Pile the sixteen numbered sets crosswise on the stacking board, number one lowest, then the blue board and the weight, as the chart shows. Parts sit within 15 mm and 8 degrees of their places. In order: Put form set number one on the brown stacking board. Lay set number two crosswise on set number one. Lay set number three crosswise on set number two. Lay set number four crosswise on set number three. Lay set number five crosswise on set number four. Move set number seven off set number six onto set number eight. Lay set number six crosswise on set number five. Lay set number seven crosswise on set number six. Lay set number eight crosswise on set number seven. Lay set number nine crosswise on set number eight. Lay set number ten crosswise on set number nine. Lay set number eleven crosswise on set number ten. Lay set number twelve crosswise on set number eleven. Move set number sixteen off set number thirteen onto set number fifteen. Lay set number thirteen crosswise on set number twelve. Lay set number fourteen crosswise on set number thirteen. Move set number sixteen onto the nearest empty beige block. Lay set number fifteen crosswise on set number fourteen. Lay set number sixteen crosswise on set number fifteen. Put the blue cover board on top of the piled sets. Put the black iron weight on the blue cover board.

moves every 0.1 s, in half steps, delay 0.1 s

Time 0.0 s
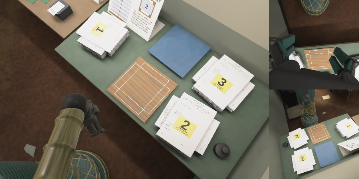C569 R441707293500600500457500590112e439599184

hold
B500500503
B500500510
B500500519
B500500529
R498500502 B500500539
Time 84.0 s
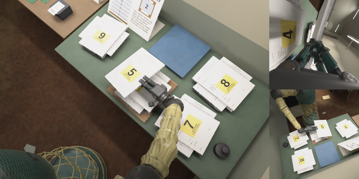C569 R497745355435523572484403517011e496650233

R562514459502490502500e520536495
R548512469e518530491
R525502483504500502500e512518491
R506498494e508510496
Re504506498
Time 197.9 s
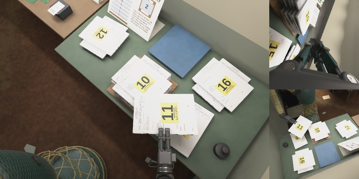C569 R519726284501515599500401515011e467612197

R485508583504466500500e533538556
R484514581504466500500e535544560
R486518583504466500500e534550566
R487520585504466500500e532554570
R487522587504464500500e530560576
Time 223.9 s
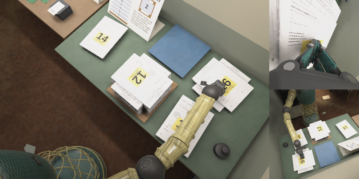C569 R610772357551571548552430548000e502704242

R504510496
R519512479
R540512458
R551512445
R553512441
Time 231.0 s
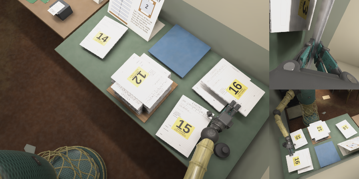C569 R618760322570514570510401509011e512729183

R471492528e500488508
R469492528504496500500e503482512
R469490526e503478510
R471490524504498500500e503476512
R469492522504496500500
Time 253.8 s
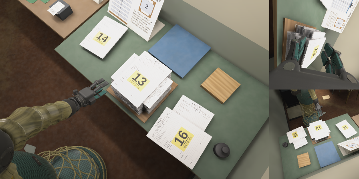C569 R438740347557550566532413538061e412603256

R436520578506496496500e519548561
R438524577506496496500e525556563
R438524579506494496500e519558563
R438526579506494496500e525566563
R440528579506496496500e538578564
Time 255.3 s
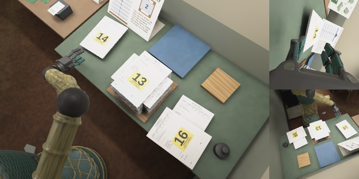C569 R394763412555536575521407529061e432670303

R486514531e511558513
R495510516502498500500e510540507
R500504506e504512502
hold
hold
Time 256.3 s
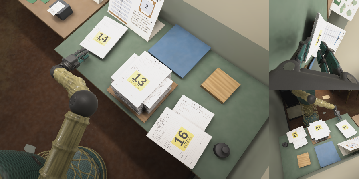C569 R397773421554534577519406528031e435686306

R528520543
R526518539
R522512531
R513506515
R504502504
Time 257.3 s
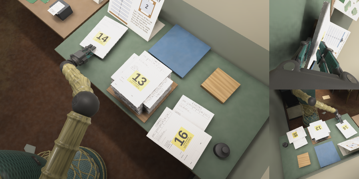C569 R407781433553534577519406528027e435694308

R498500500
R498490500500500500500
R498476498504500498500
R498464496506500496500
R498452496508500494500
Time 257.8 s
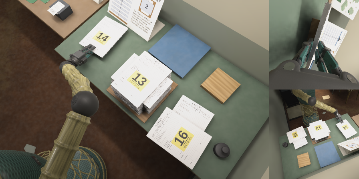C569 R407778433554529579516404524017e434693308

R496440494512500493500
R494432492512500491500
R494438492510500493500
R498446494510500493500
R500468496
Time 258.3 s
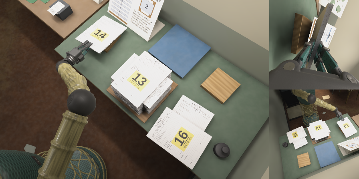C569 R405764432556518581510402515011e433684306

hold
hold
hold
R523476477500500500500
R548452453492500504500
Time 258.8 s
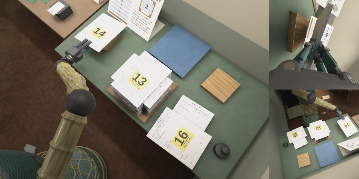C569 R405759431556516581509401513011e434682306

R567434440486496509500
R571434438485488511500
R573438442482482509500
R571442442482478507500
R569444440484474507500e582438393
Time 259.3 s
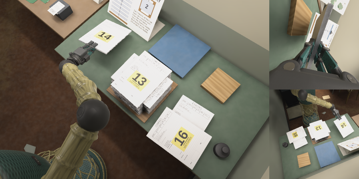C569 R421745417545535582517406531011e455662286

R569446440484472505500e574442390
R571452442484470503500e556442393
R571456444486470501500e540442398
R573458442490470499500e527442404
R573462440492468496500e509436413
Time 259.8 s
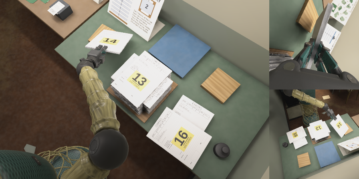C569 R440733401517554583512416552011e472644256

R573468440496466496500e496438424
R573472442500466496500e485442439
R575478442504466496500e497462444
R577484440506466496500e517486445
R587482435514460499500e550516429
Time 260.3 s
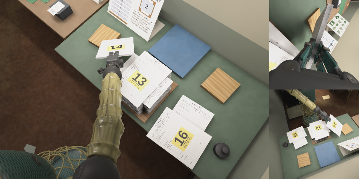C569 R458727385490559580494420559011e468626239

R589484435518464503500e576544426
R577500444518468503500e583562435
R569504448520470505500e583572437
R567506446521472509500e579580442
R571508442523472511500e575586448
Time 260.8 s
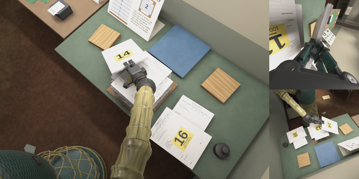C569 R479725369459549577477413543011e482634224

R577512442523472513500e570590456
R577518442523474515500
R575520442523476517500
R577520440523480519500
R575520442521488517500
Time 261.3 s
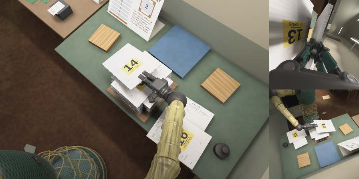C569 R499730353433529568479404520011e498657214

R565518448517496515500
R552512457511500511500
R538510466
R519516483
R504526496
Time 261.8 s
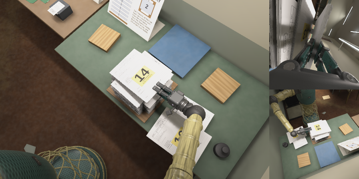C569 R516735340427516566487401510011e505671208

R498526500
R498520500500500504512
R498514500496500498500
R498508500491500488500
R498502500487500485500
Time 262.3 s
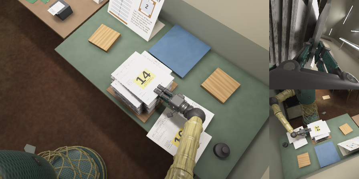C569 R517741339426515566489401511015e506674209

R498502500487500485514
R498502502487500485500
R496504502485500483500
R496502502487500483500
R494502502487500483507
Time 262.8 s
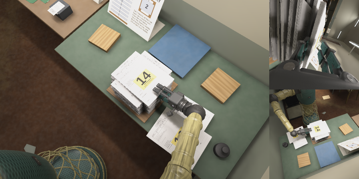C569 R517743339430535563475406523038e502665212

R494508504481500481500e472450532
R494510504479500477500
R500506500487500485500
R507500490496500494500
R517500483
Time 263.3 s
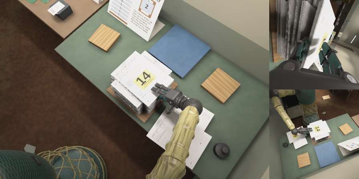C569 R516745340437553557461415536045e496654218

R519498485
R515498487
R513496485
R525494477
R534486468500500500515
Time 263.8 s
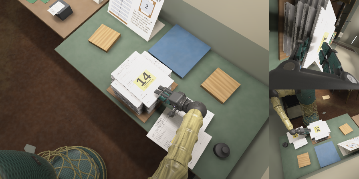C569 R520745336438554556460416537045e497655216

R536464466
R530444470
R517456483
R504484496
hold
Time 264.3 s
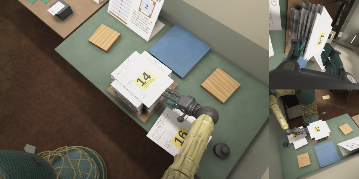C569 R529736328438554556460416536060e497652210

hold
hold
hold
R496498502
R494498502
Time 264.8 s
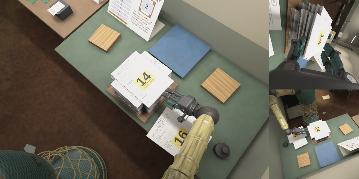C569 R529736328438554556460416537060e497652211

hold
hold
hold
R500496470500512500500
R503492440500526500500
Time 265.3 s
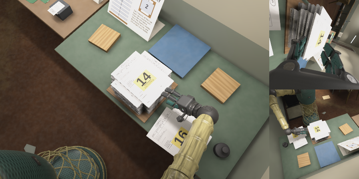C569 R528735328438554556460416537060e497652210

R500488424502534500500
R496494430500536498500
R493504438498536498500
R489506443498536500500
R489506443500534500500
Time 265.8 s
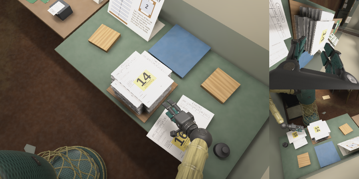C569 R528735311458554572472416547060e493643183

R491506442500534500500e475482417
R489510447500536500500e474484421
R487512451498536500500e476492423
R487512451498536500500e478500423
R487514451500534500500e480508423
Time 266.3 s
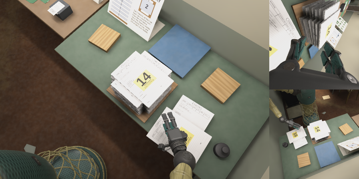C569 R525737297481554582488416553060e487639160

R485516451500534500500e484518423
R485518453498536500500
R485518451498536500500
R487520453500534500500
R490516464500526500500
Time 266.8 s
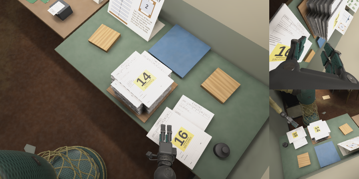C569 R522741284510554583506416554060e483646138

R493514476500518500500
R493510482498514500500
R495510480498514500500e493502488
R495510480500514500500e488474507
R495516476500518500500e483448527
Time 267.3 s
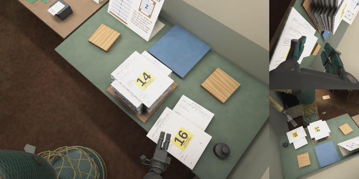C569 R520746274528555579518416551060e481655126

R492520470500520500500e484446529
R492520470500522500500e491470517
R492526464500524500500e497482514
R496538458498526500500e501492510
R498540464498522500500e508512502
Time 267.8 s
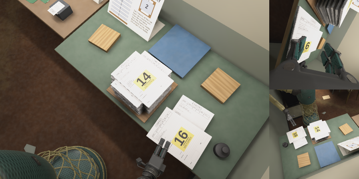C569 R518750267541554574527416547060e479646131

R499536474500514500500e512526493
R501524484e508518494
Re504506498
hold
hold
